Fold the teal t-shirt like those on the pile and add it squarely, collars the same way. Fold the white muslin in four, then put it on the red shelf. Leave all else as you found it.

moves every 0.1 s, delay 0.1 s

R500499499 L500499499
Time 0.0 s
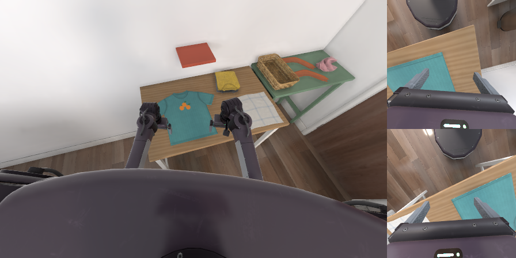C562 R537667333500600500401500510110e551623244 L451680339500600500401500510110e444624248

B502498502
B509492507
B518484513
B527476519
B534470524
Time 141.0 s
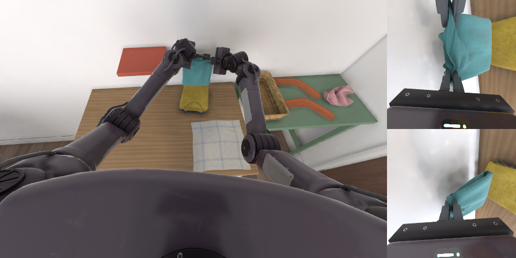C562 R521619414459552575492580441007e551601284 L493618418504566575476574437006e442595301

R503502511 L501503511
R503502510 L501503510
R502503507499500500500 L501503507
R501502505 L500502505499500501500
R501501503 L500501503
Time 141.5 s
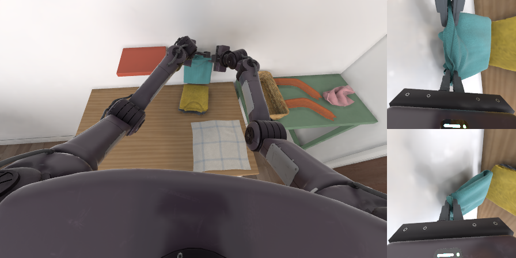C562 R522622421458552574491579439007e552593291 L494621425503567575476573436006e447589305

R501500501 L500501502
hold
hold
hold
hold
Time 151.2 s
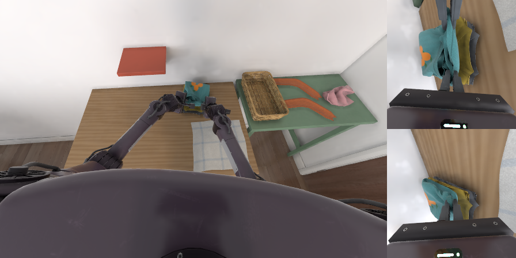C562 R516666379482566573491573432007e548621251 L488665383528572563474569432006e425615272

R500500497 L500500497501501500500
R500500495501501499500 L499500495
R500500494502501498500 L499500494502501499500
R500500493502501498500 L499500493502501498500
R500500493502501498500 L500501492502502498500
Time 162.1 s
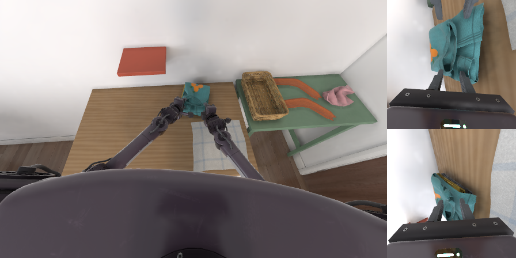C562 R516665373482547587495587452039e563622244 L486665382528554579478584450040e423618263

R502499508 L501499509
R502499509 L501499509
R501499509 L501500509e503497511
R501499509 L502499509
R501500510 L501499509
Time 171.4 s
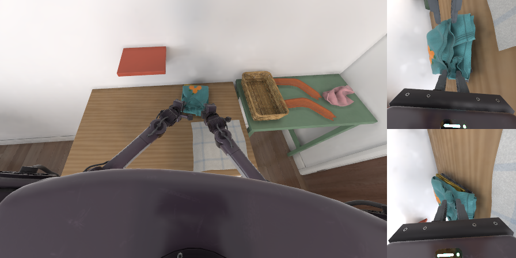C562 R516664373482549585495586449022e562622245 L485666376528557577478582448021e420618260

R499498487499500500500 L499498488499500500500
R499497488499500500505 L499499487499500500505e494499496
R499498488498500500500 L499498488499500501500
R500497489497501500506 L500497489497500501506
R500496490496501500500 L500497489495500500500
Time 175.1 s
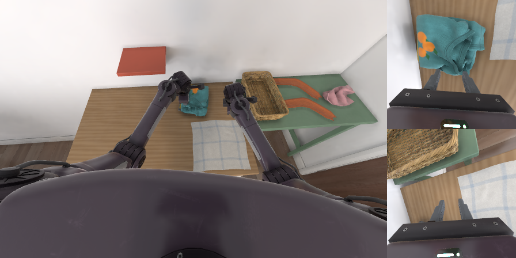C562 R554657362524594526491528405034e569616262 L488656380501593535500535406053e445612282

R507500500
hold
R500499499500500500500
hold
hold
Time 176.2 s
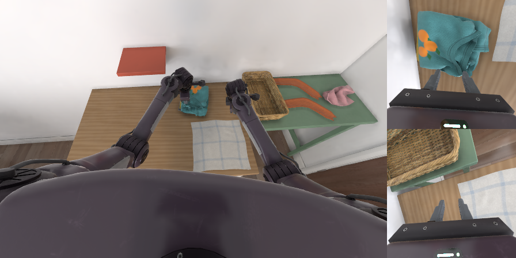C562 R558658363528594521490524403034e569614265 L488656383499595532503532405053e447610285

L501506496
L501509495
L501510495501499500500
L501511497
L501512498e497497504
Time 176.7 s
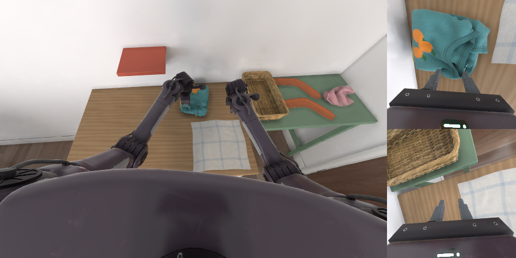C562 R558658363528594521490524403034e569614265 L488661381499595533504533406053e446611284

L500512498
L499511498
L500509498
L499507498
L500505497
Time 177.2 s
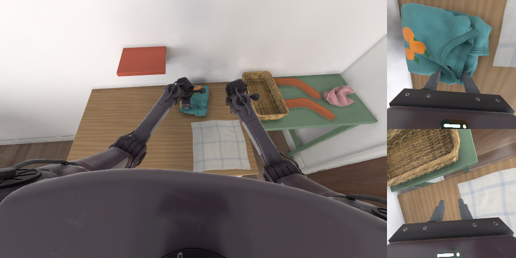C562 R558658363528594520490524403034e569614265 L489667381499594533504533406053e445611284

L500504495
L500502493500500500503
L499502491500500500503
L499502490
L499501491
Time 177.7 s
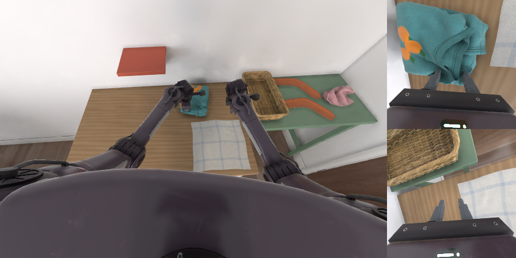C562 R558658363528594520490524403034e569614265 L489669378499594533504533406053e444612283

L500500492
L500500493500500500497
L499499494
L499496495
L499490496500500500508
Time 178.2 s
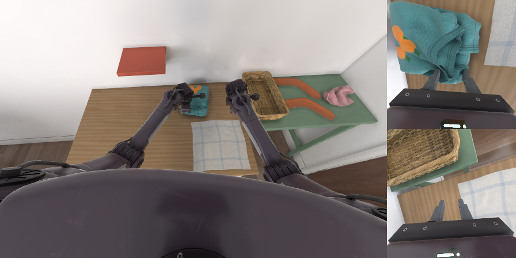C562 R558658363528594520490524403034e569614265 L488669375499594533504533406056e443614279

L499485497
L500481497
L500479497
L500478497
L500478498
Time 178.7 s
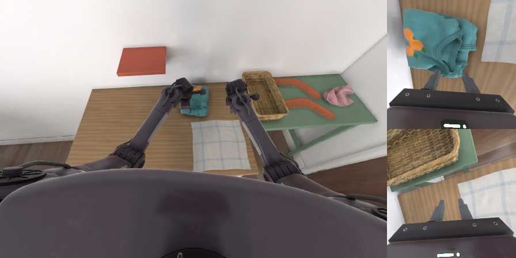C562 R558658363528594520490524403034e569614265 L488660374499594533504533406054e444615278

L501482498
L500486498
L500492498
hold
hold
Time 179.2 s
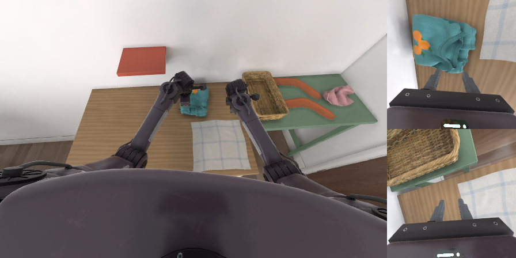C562 R558658363528594520490524403034e569614265 L489653373499594533504533406054e446615278

hold
B499496502
B495486509
R501499498 B490472519
B486460527
B484451531
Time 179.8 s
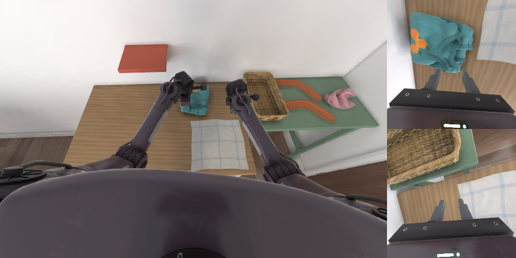C562 R559658362529594520490524403034e570614264 L490653372499595533504533406054e446615278

L503498498 B483448533
B484451532
B487458528
B490469521
B494482512
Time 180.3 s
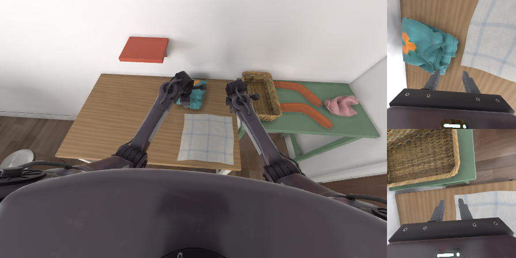C562 R557658363528594521490524404034e566614266 L488652374499594533504533406054e443615280

hold
hold
hold
hold
hold
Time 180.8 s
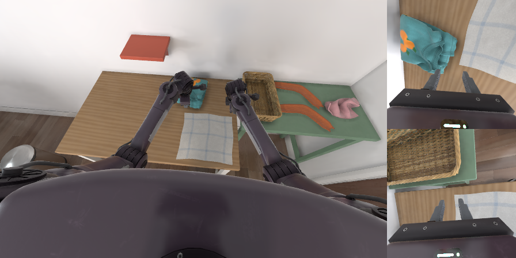C562 R558658363528594520490524403034e570614265 L489653373499595533504533406054e447615277

hold
hold
hold
hold
hold
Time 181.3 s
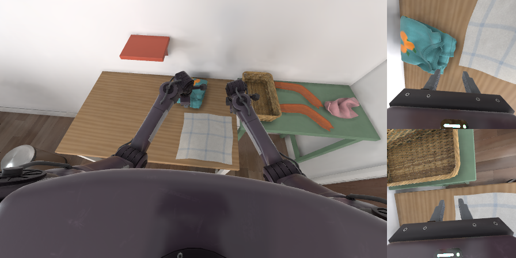C562 R558658363528594520490524403034e569614265 L489653373499594533504533406054e446615278

R499503498499500501500 L500505497498501500497
R498507498497500502500 L500512495495502500491
R497512498495499503500 L500519494492504500500
R496515499493499503500 L500523493490505500484
R497517498492500504500 L500525493489505501500
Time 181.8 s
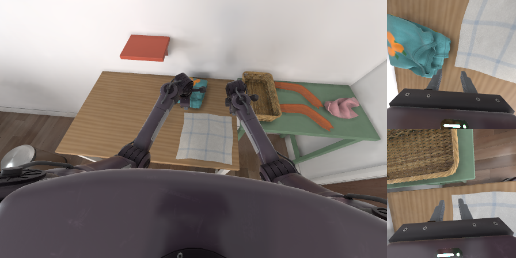C562 R557662363525596515490518402034e566614266 L489659371500597524499524403039e448615278

R497516498493500504500 L500524494489505501494
R497516498493499504500 L500521495489505500500
R499516498493499504500 L500519496490504500500
R499515498495499502500 L500518497494503500500
R499514499 L499517498497501500500
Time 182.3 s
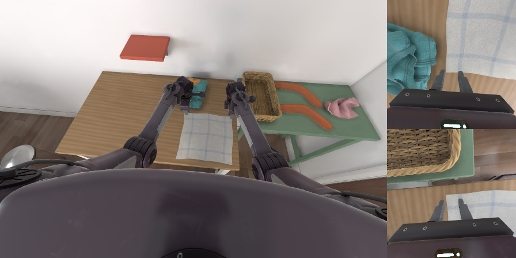C562 R556672362517598501490503401034e560612271 L489672369500600504490504401032e454610284

R500514499499500500500 L499515498498500500500
R500513498 L500512499499500500500
R500510499499500500500 L500509499499500500500
R500507499 L500506499
R500503499
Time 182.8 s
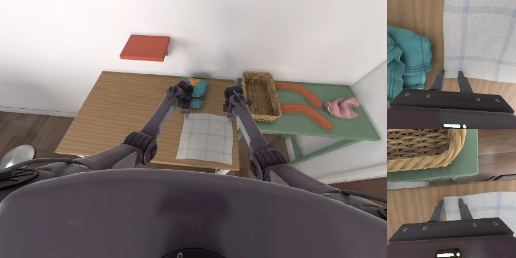C562 R556679362517598498490500400034e558610273 L489680369500600500490500401032e455608287

L499500498
hold
hold
hold
R500503498 L500502499
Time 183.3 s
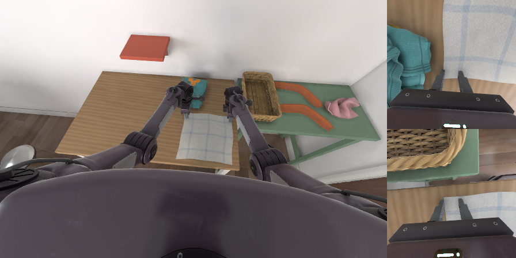C562 R556680362517598499490500400034e558610274 L489680369500600500490500401032e455608287

R499506496 L500506499
R499506496 L500505499
R500504498 L499502498
R500503499500500500497 L499501498
R500504499500500500509
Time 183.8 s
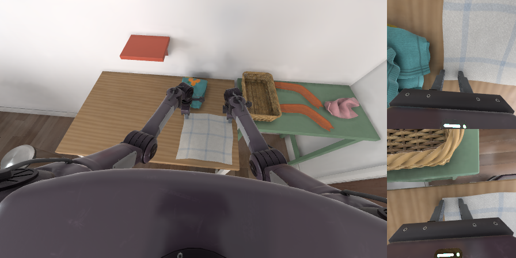C562 R556682362517598499490500400034e558611274 L489682369500600500490501401032e455607288

R500503499 L500502499
R500503498500500500490 L500503499500500500492
R500503497 L500503498
R500502496 L499502496500500500490
R500502496500500500493 L499502495
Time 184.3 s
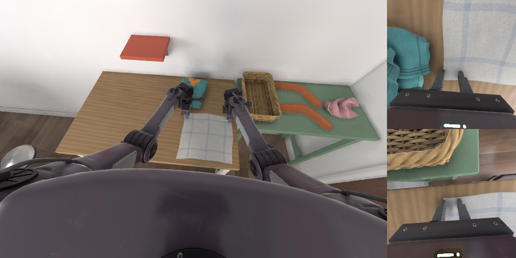C562 R556682362517598499490500400024e558610274 L489682370500600500490500400032e455607289

R500503495500500500490 L499502495500500500490
R500503495499500500496 L499502495500500500492
R500502495499500500497 L499502495500500500491
R500503495 L499502496499500500497
R501503494500500500493 L499502495499500500495
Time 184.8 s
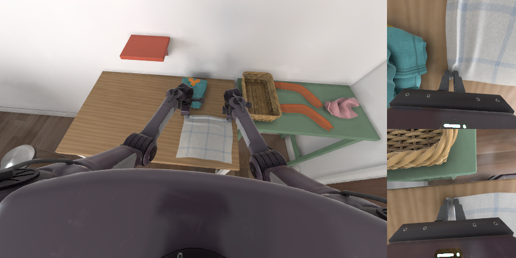C562 R555682360517599499490500400014e558611272 L489682368500600501490501400009e455609286

R501503493500500500493 L499503493500500500495
R501503492 L499503493500500500495
R501503494499500499495 L499503494500500500494
L499503496500500500494
hold
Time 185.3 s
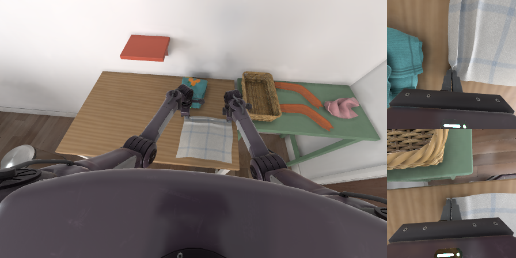C562 R555682359517599499490501400002e559613270 L489682366501600501490501401002e454610285

L499503498499500501500
L499504498
hold
L499503498
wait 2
R501502497 L498501498500500500500
R501500497500501500500 L498500497
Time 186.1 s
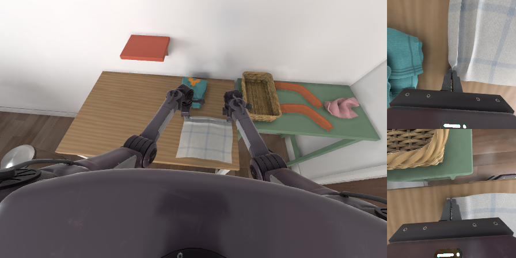C562 R555682359517599499490500400002e559613271 L489682366500600500490500401002e454610285

R502498496 L498497496501500500500
R502494496501500499500 L498494495
R501490495502500499500 L498490494502500500500
R500488494 L498488493502500500500
R500486493503500500500 L498487492503500500500
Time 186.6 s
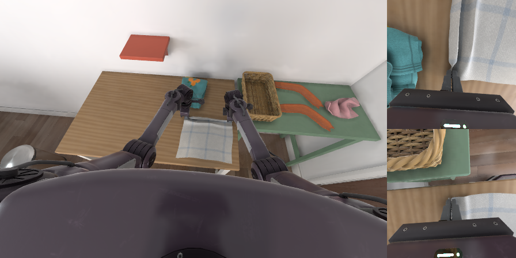C562 R555680357518598500490502401002e560614267 L488680364501600502490502401002e453612281

R500485493505500499500 L498485492505500500500
R500484490505501499500 L498483489506500500500
R499482488506501499500 L498482488506500500500
R499482487506500499500 L497482487506500500500
R499483486506500500500 L497483487506500499500
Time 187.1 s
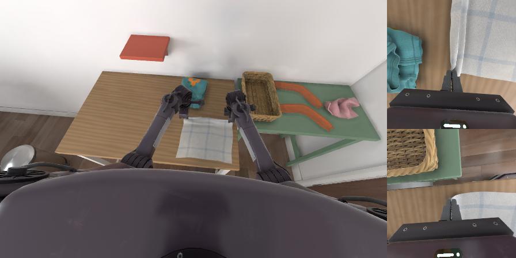C562 R555671352518598509489511401002e564618258 L488671359501599511490512401002e450618271

R498483486507500500500 L497484486506500499500
R498484485507499500500 L497485486506500500500
R499486485506499501500 L497486485507499500500
R499487486506500501500 L497487486506499500500
R499490489505501500500 L498490489504500500500
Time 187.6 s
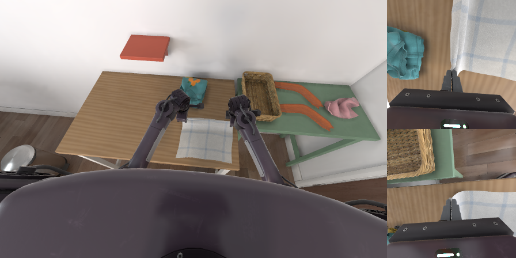C562 R554662345517596521490523403002e568621246 L487663352502597524491524403002e444622260

R499493492504500500500 L498493492503500500500
R500497496 L498497495502500500500
R500499498
hold
hold
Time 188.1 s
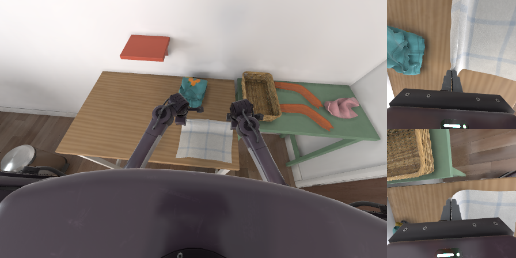C562 R553659342516595527490529405002e571621241 L486659348503596529490529405002e440623256

B499500500
B490500500
B475501501
B461501501
B455501501
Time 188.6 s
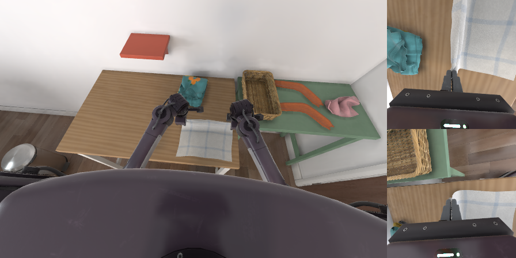C563 R553660340516595526490528404002e571621238 L486660347503596528490528405002e440622253

R500497496 B456501501
B467501501
L500503506 B483501500
hold
hold
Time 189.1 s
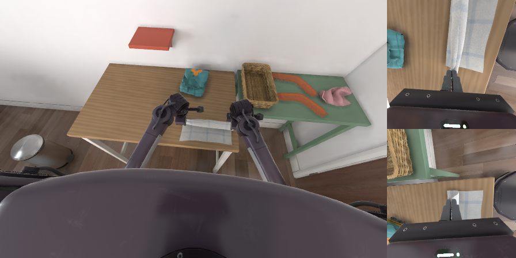C562 R553659343517595528490529405002e571622245 L486659350503596529490530405002e441623260

hold
hold
hold
hold
hold
